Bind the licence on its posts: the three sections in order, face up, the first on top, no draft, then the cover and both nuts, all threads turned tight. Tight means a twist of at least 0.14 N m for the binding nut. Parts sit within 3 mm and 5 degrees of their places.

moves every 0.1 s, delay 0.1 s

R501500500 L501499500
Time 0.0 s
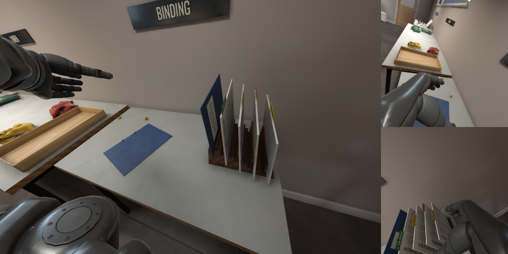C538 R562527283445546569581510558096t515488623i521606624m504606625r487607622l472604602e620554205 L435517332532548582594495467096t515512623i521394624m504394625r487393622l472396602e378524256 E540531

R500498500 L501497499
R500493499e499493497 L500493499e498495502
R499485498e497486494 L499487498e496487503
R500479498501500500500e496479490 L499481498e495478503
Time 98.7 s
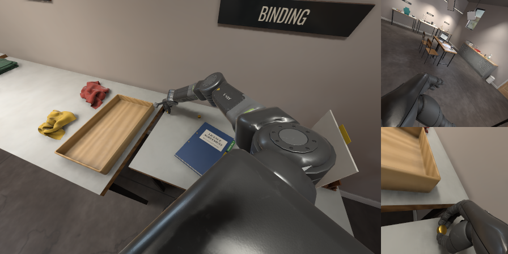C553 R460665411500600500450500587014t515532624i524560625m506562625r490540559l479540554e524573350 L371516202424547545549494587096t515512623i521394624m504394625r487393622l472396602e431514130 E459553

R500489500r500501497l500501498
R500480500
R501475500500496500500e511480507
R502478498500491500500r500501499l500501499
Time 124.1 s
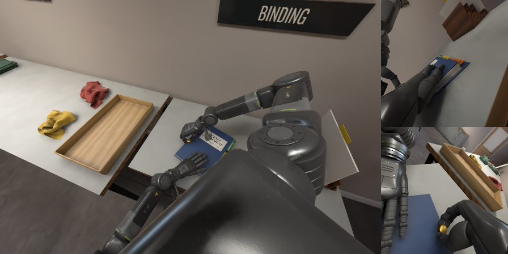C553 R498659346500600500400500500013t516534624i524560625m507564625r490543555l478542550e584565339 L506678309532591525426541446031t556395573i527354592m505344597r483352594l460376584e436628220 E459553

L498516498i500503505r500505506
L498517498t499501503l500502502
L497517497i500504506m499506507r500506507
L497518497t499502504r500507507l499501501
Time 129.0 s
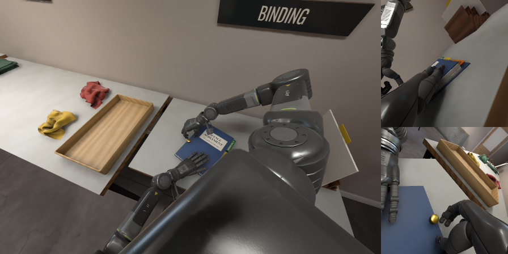C553 R500659355500600500400500500026t515527624i524567625m506568625r491540566l479539559e583564340 L506678310536589527428545447030t555396575i527356596m504346601r482355597l460378585e436628220 E459553

Lm499511512
R499500500 Lt501502503i499508508
R490500495 Lt500502503i500507508l501501501
R478500488 Ll501500501
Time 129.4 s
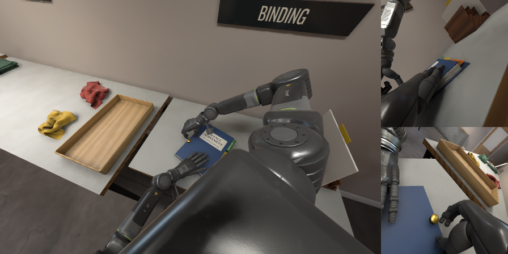C553 R500659354500600500400500500026t515527624i524567625m506568625r491540566l479539559e582564341 L506678310536589527428545448030t556396574i526356597m504346602r482355597l460378585e436628220 E459553

R476499478500500501500 Li500508508m500513512l500501501
R486499469 Li499510510
R506500469 Lm500512512l500500501
R520500473t508506500 Li499507507m499511511l500499500
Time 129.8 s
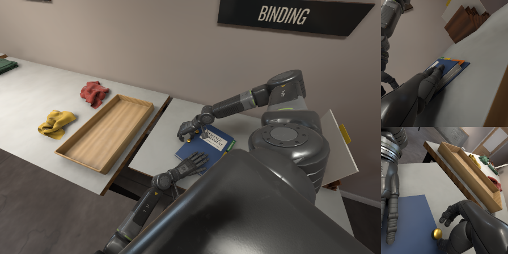C553 R495660343500600500400500500031t511521625i524567625m506568625r491540566l479539559e581566340 L506678310536589527428545448030t555396574i527356597m505347602r482355598l460378585e436628220 E459553

R523499492500501500500t506507500
R516500509t501502500 Li499508507l500499499
R506500521 Lt501502503i499508508l500500499
R501500528t499499500
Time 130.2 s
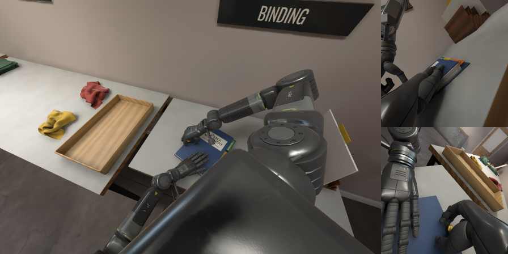C553 R501659343499600500400499500027t516527624i524567625m507571626r491540566l479539559e585563339 L506678311536589527428545447030t555396575i527356596m504346602r482355597l460377585e436628221 E459553

R499501531m498492499 Li500509509l500500499
R498501529m499489498 Li500508508m500511511l500500501
R489500518i498493499 Lt502502502l500500501
R477500499i498492499m500499500e483504510 Li500508509
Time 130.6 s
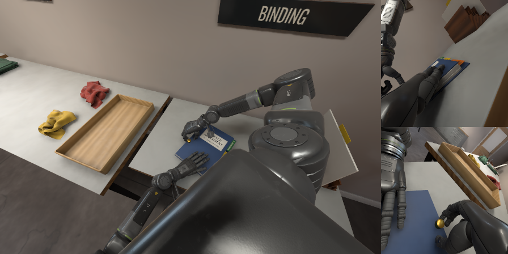C553 R500659353500600500400500500026t515526624i524569626m506566625r491540566l479539559e583564340 L506678310536589527428545447030t556396574i527356596m504346602r482355597l460377585e437628220 E459553

R475500480i500498500m500502500 Lm500511510l500500499
R486500470 Ll500499498
R506500469i501501500 Li499509509m499512511l500500499
R521500473t508507500i500501500 Li499508508
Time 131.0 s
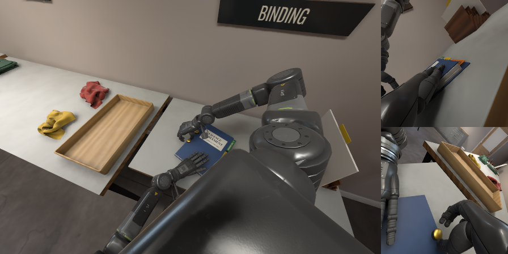C553 R494659345500600501400500500033t508518625i524566626m506567625r491540566l479539559e581565341 L506678310536589527428545447030t557396574i527356596m505346601r483355597l460377586e437628220 E459553

R524499492t505507499
R516500510t501502500 Li499509509
R505500522 Lm499512512
R500501528 Lt501502503l500499498
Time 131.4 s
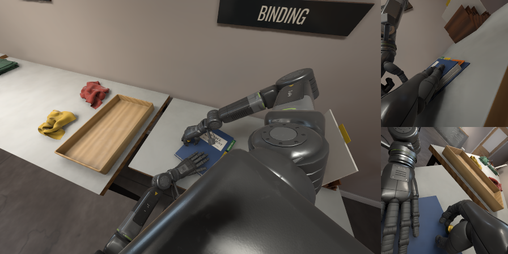C553 R501659343499600500400499500027t516527624i524567625m507571626r491540566l479539559e585562340 L506678311536589527428545447030t556396574i527356597m504347601r482355597l460378586e436628221 E459553

R499501531m498493498 Ll500499498
R498501529m499489498 L495522495l500499497
R489500518m500494499 L495523495t502503503l500499497
R477500499i499493499m500499500e481503511 Ll499498496
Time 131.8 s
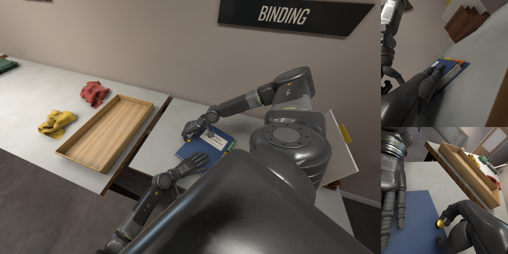C553 R500659353500600500400500500027t515527625i524571626m506566625r491540566l479539559e582563341 L507678311536589527428545448030t556396574i527356597m504346602r482355597l460378586e437628220 E459553

R476500480m500502500e486503508 Ll499498495
R486500469i500499500 Lt502503503l499497494
R505500469i500501500 Ll499497493
R520499473t509507499 Lt501502503l500498496
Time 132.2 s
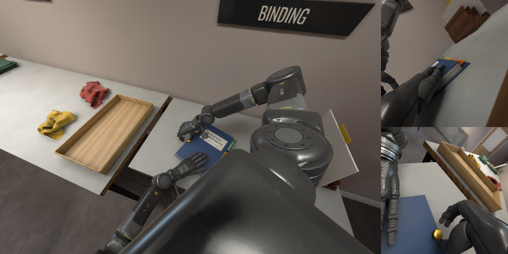C553 R495659343500600500400500500031t511521625i524566626m506567625r491540566l479539559e580564342 L506678310536589527428545448030t555396574i527356597m505346602r483355597l459375583e437628220 E459553

R523499493t505507499 Lt502503503l500500499
R516500509t501502500 Ll501502503
R505501521t499500500 Lt501502503
R501501527t499499500 Ll500502503
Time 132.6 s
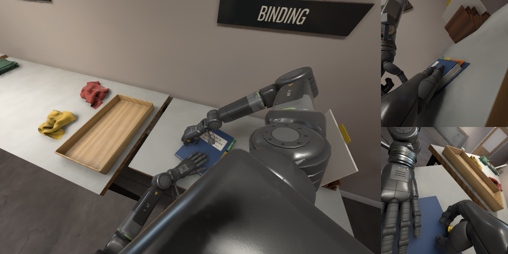C553 R501659343499600500400499500027t516527624i524567625m507571626r491540566l479539559e584562340 L506678311536589527428545447030t555396574i527356597m504346602r482355597l460376583e436628221 E459553

R499500531m499494499 Ll500501502
R498501528m499490498 Lt502502502
R489500517i498494499
R477501499i499492499m500499500 Li499510509m499513513
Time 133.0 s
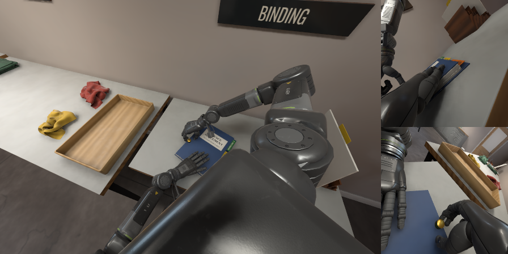C553 R500659353500600500400500500027t515526624i524571626m506567625r491540566l479539559e582562342 L507678311536589527428545447030t556396574i527356596m504346601r482355597l460377585e437628221 E459553

R475499481i500497499m500501500
R485500470i501500500m500502500
R505500469i500501500 Li499510510
R520499473t509508500 Lt501502503i499509510
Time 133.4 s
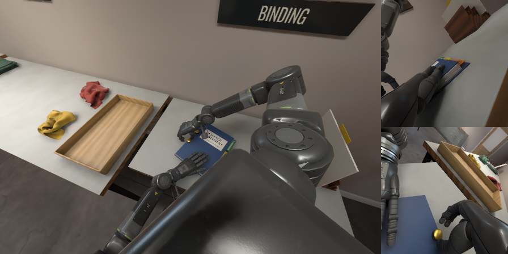C553 R494660345500600500400500500034t508518625i524566625m506567625r491540566l479539559e580564342 L507678310536589527428545448030t556396574i527357596m504346602r482355597l460377585e437628220 E459553

R524499492t505508499
R516500509t501502500 Li499510510
R505501522e496492504 Lt501503503
R500501528e491493507 Lt502503503m500513513
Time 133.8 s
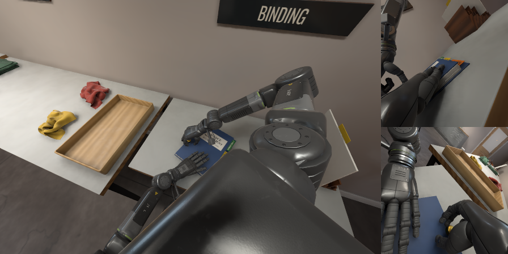C553 R501659343499600500400499500026t516527624i524567625m507570626r491540566l479539559e584561341 L506678311536589527428545447030t556396574i526356597m504346602r482355597l460377585e436628221 E459553

R499500532m498495499 Lt502503503i500510510
R498501529m498490498 Lt501502503m500513512
R499500522 Lm500512512
R499500511i499493499m500499500 Lm500513512
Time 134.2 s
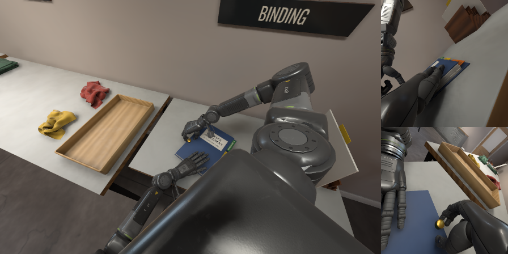C553 R500659353499600500400499500027t516527624i524570626m506567625r491540566l479539559e581560342 L507678311536589527428545447030t555396575i527356597m505346602r482355597l460377585e437628221 E459553

Ri500498500 Lt501502502
Rm501502500 Lm500514512
Ri500501500
R495500499 Lt500502503
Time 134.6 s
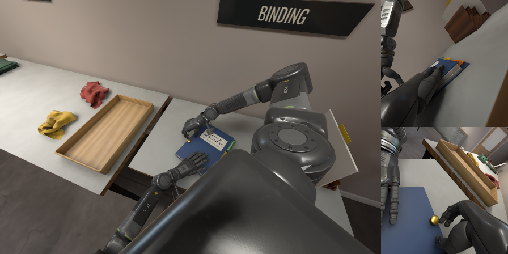C553 R500659354500600500400500500025t516527624i524567625m506567625r491540566l479539559e581561342 L506678311536589527428545447030t555396574i527356597m505347602r482355597l460377585e437628220 E459553

R484500494 Lt501502503m499515513
R476500487
R481500476499499499500 Lm499515514
R496500470 Lr501507509
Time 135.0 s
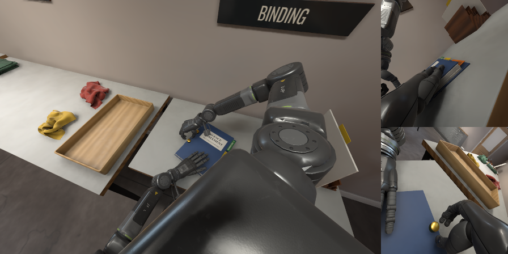C553 R495659351500600500400500500027t514525625i524567625m507568625r491540566l479539559e577561344 L506678311536589527428545447030t555396575i527357597m504347602r482355597l460377585e437628220 E459553

R514500470499500500500
R523499480t509508499 Lt500502502
R521500501t503504499 Lr501509510
R511500516t500501500 Lt500502502r501510510
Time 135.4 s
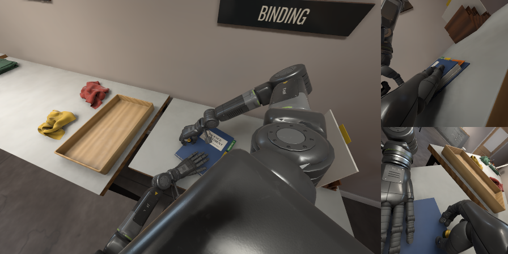C553 R500659342500600500400500500026t516527624i524567625m507568625r491540566l479539559e583560341 L506678311536589527428545447029t554396574i527357597m504347602r482355598l460377585e437628221 E459553

R503501525 Lt504503502r501511511
R500501531m498494499 Li499510510m500515514r501511511
R499501530m497489498 Lt504502502r501510509
R495500525i498494499m498490498 Lt503502502r500509509
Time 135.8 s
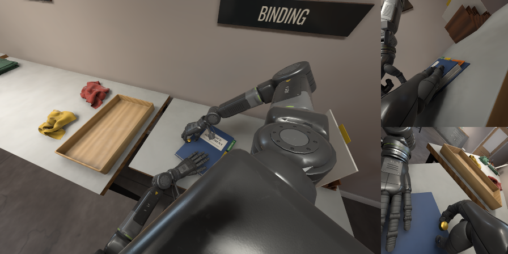C553 R501659350500600499400500499030t515527624i526575626m507570626r491540566l479539559e581560342 L507678311536589527428545447030t554396574i527357597m505347602r483355598l460377585e437628221 E459553

R483500508i498491499m500498500 Lt501501502m499514514r500508508
R474500488m501501500 Lt498501502r500506506
R479500473i500499500 Lm499514514r500506506
R495500468i500501500 Lt498501502
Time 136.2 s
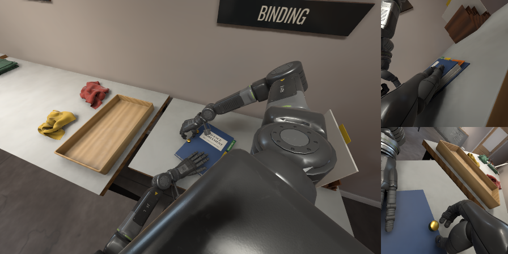C553 R495659351500600500400500500025t514526625i523566625m506566625r491540566l479539559e576560345 L506678311536589527428545447029t553396574i527357597m504346602r482355598l460377585e437628220 E459553

R514500471m500501500 Lt500501502r500507507
R524499481t510508499 Lt501501502
R521500501t503503499 Lt501501502
R510501516t500501500 Lt499501502
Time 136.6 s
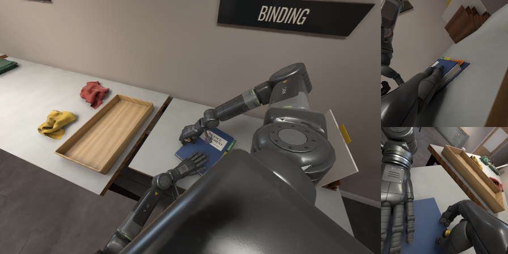C553 R500659342500600500400500500026t516527624i523567625m507567625r491540566l479539559e583560341 L506678311536589527428545447029t553396574i526356597m504346602r482355597l460377585e437628221 E459553

R502501526e498497502 Lt498501502
R500500531m498495499 Lm500514513r501507507
R500501529m498489497 Lt499501502
R495501525t500499500m499491498 Lt500501502
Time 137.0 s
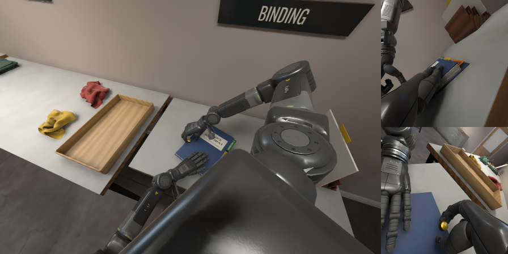C553 R501659350500600499400500499030t515527624i525574626m506570626r491540566l479539559e582559342 L507678311536589527428545447029t552395574i526356597m504346602r482355597l460377585e437628221 E459553

R483501508i498491499m500498500 Li500511510m500514513r501507507
R474500489m500501500e483504509
R479499474i500499500e492504504
R495500469 Li500511511
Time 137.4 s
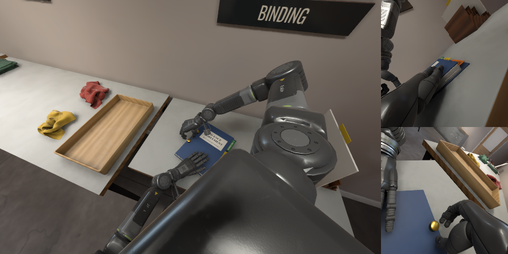C553 R495659351500600500400500500026t514525624i523566625m506566625r491540566l479539559e576561344 L506678311536589527428545448029t553395574i526357596m504346602r482355597l460377585e437628220 E459553

R514499471t504504500 Lm500514513r501507507
R523499481t508509500i500501500
R521500501t502504500 Li500511511m501514513
R511501516t500501500 Lr501507508
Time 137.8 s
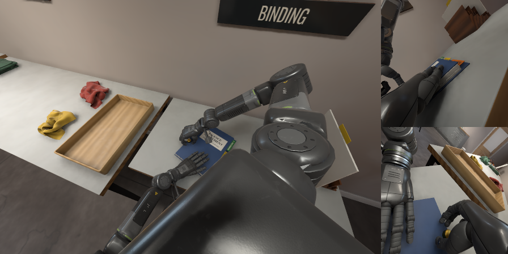C553 R500659342500600500400500500025t515527625i523567626m506567625r491540566l479539559e583560341 L506678311536589527428545447029t552395574i526356597m504346602r482355597l460377585e437628221 E459553

R503501526m500499500e497498502
R500501532 Li501511511
R499501530t500499500m498489498
R495500526m499490498
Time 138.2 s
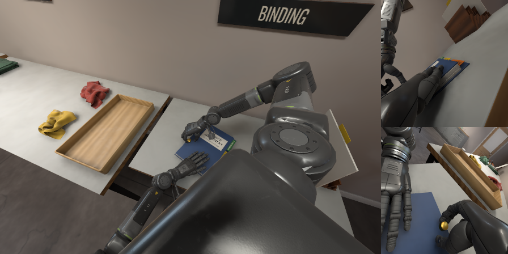C553 R501659352500600500400500499030t515527625i525575627m506569625r491540566l479539559e582560342 L507678311536589527428545447029t553395574i527356596m504346601r482355597l460377585e437628221 E459553

R483500507i499491499m500498500 Lm500515513r501507507
R475500489i500496499
R479500474i500499500
R495500469i500501500m500501500 Lt499501503m500516514
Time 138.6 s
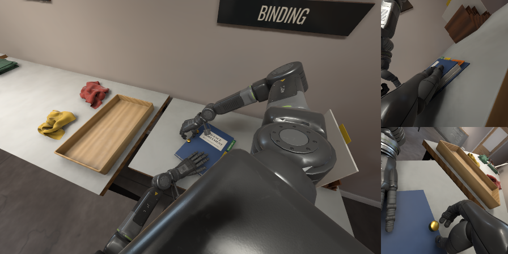C553 R495659351500600500400500500025t515526625i524566625m506566625r491540566l479539559e576561345 L506678311536589527428545447029t553396574i527356597m504347601r482355597l460377585e437628220 E459553

R514500471m500501500
R523499481t508508499 Lm500516515
R521500501t502504499 Lt497501502
R511500516t500501500 Lt497501502i500512511
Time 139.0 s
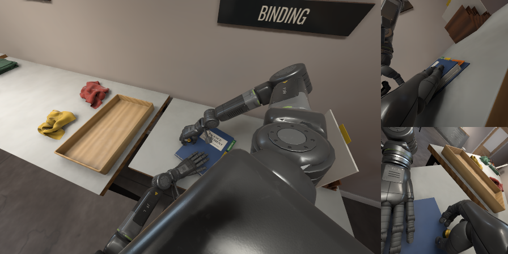C553 R500659342500600500400500500026t516526624i524567626m506567625r491540566l479539559e583560341 L506678311536589527428545447029t553395574i527356597m504347602r482355597l460377585e437628220 E459553

R502500526 Lt498501502m501515515r501507508
R500500532m498494498 Lt500501502
R499501530m498488497
R495501526i498495499m499490497 Lm500515514r501506506
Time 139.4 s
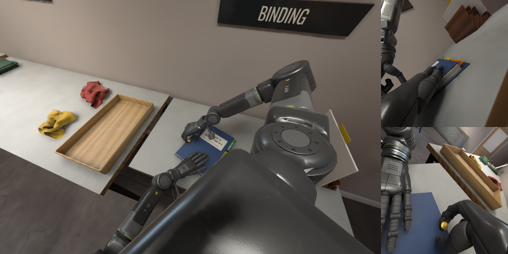C553 R501659350500600499400500499031t515526625i526575627m506570626r491540566l479539559e581559343 L507678311536589527428545447029t552396574i527357597m505346602r483355598l460377585e437628221 E459553

R483501508i498490499m500498500 Li500511511m500514513
R475500489i499496499m500501501e484506508 Lt499501502
R480499474i500499500m500503501e493506503 Lr501507507
R495500469i500501500 Lm500515514
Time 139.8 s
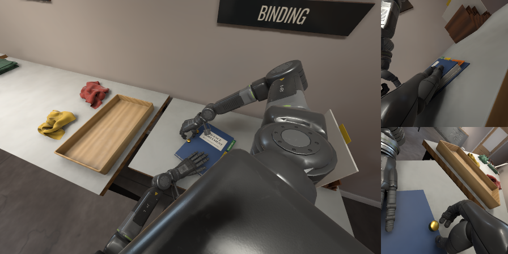C553 R495659350500600500400500500028t511523625i523566625m506566625r491540566l479539559e577561344 L507678311536589527428545447029t552395574i527356597m505346602r483355597l460377585e437628220 E459553

R514500471
R523499481t508508499
R521500501t502503499
R510500516
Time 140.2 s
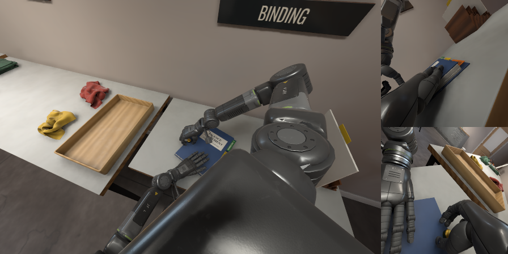C553 R501659342500600500400500500026t516527624i523567625m506569626r491540566l479539559e583560341 L506678311536589527428545447029t552395574i527357597m504346602r482355597l460377585e436628221 E459553

R502500526e499498501
R498500530m499494498e496502502
R492502523m499488497e492502505 Lm500515513
R488501516501499499500m500490497
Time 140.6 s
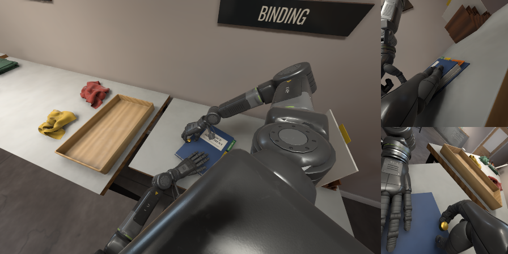C553 R501659349500600499400500499030t516527624i525573626m506571626r491540566l479539559e581560342 L507678311536589527428545447029t552395574i527356597m504346602r483355597l460377585e437628221 E459553

R490501499500492499500i499493499m500498500 Lr500507507
R494500489500486500500m500501500
R498501489500483500500i500499500m500502501 Lm500516514
R499500496500482500500i500501500
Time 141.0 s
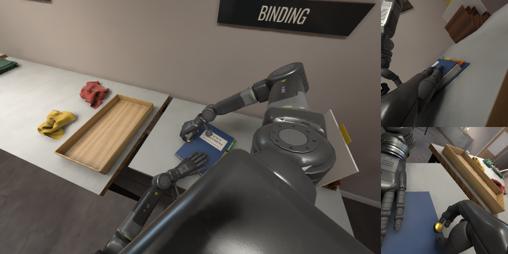C553 R498659348500600500401500485024t516527624i524566625m506566625r491540566l479539559e579562343 L507678311536589527428545447029t552395574i527357597m504347602r482355597l460377585e437628220 E459553

R499500500500482500500
R499500501500482500500m500501500
R498500500500482500500
R498499500500482500500
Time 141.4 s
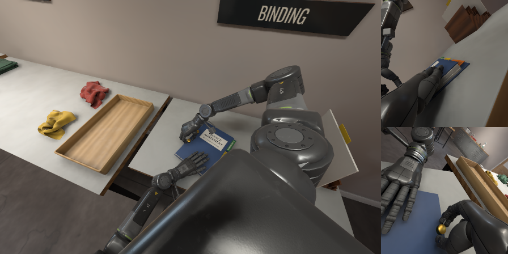C553 R498659348500600500408500461026t516527624i524567625m506567625r491540566l479539559e577564344 L507678311536589527428545447029t552396574i527357597m504347602r482355597l460377585e437628220 E459553

R499500501500482500500 Lm500515515
R499500501500484500500 Lr501507507
R499500501500490500500 Lm500516515
hold
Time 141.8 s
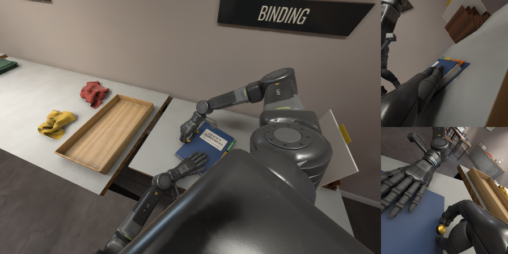C553 R498659348500600500417500444026t516527624i524567625m506568625r491540566l479539559e574566345 L507678311536589527428545447029t552395574i527357597m504346602r482355597l460377585e437628220 E459553

Lm500516514
hold
Ri500499500m500499500
Rt499503500i500495500m500495500
R500500500 Lt500500501
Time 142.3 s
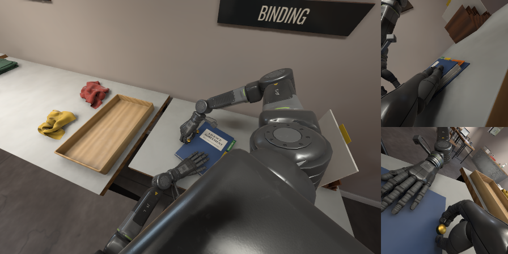C553 R498659348500600500418500443024t515527624i524566625m506566625r491540566l479539559e574566345 L507678311536589527428545447029t552396574i527357597m504347602r482355597l460377585e437628220 E459553

Rt500503500i500495500m500495500
Rt500503501i500499500m500495500 Lt499500501
R500500501500503500500t500503501m499500500
R500500501500508500500t500504500 Lt497500502m500516515
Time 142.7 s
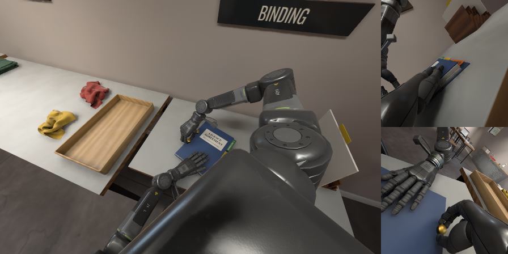C553 R498659348500600500417500443018t515530625i524563626m506562626r491540566l479539559e574566345 L507678311536589528428545447029t553395574i527356597m504347602r482355597l460377585e437628220 E459553

R500501501499514499500t501508498i499494499m500495498 Lt496500502
R500500501500519500500t502518493i498488496m500488495r500500498l500500498e508493497
R500500500500521500500t503523491i498485495m500485494r500500497 Lt498501502i500512512
R500500501500522500500t504526489i498485494m499484493l500500497 Lt497500502r501507508
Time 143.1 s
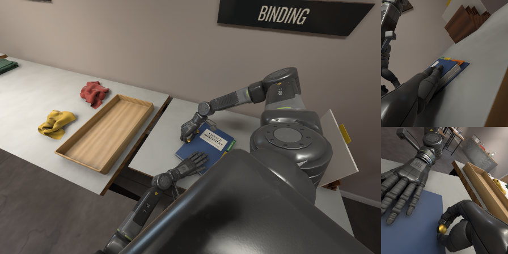C553 R498660348500600500407500463014t514533624i524562625m506562625r491540564l479540558e577564344 L507678311536589528428545447029t552395574i526356597m504346602r482355597l460377585e437628220 E459553

R500500501500522499500t505528488i497484494m499483492r500500497
R500500501500522499500t507530487i496484494m499482492r500500497l501501498
R500500501500521500500l501501498 Lt498501502i500512511m501516515
R500500501500520500500r499500497l500501498e508498496 Lt499501502r501506507
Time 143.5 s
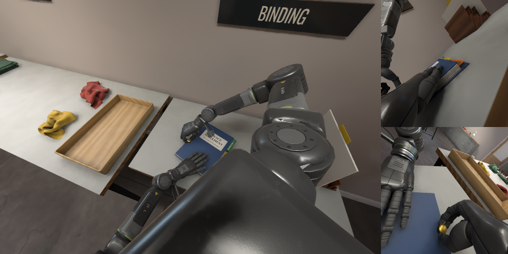C553 R498660348500600500400500492013t512534624i524561625m507562625r491540561l479540555e579561343 L507678311536589528428545447028t552395574i526356597m504346602r482355597l460377585e437628220 E459553

R500500500500519500500t508530486m499482491l500500498
R501500500500520500500t509530486r500501497l500500498 Lt497500502r501507507
R501500500500522499500 Lr501509509
R501500500500523499500r500501498l500501498 Lt497501502
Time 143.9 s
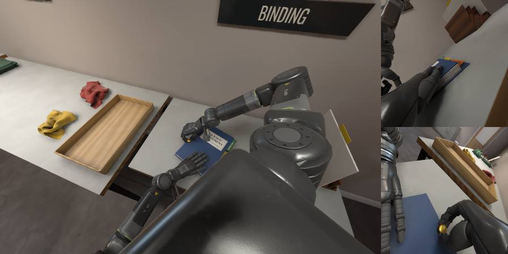C553 R498660348500600500402500518013t512534623i524561625m508563626r491540558l479541553e583564340 L507678311536589528428545447028t552395574i527357597m504346602r482355598l460377585e437628220 E459553

R500500500500522499500 Lt498501502r501507507
R500500500500517500500 Lr501505506
R500500501500512500500t511529486i497483493m497480490r500501499 Lt500501502
Li500512512r501505505
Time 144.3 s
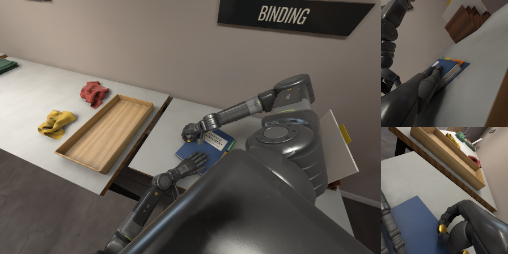C553 R498660348499600500408499540013t512534623i524561625m508563626r490541557l478541552e586567338 L507678311536589528428545447028t551395574i527357597m504346602r482355597l460377585e437628220 E459553

Lr501510509
Rr499502499 Lr501509509
Lr501506506
Rt510525490i497486495m497483492
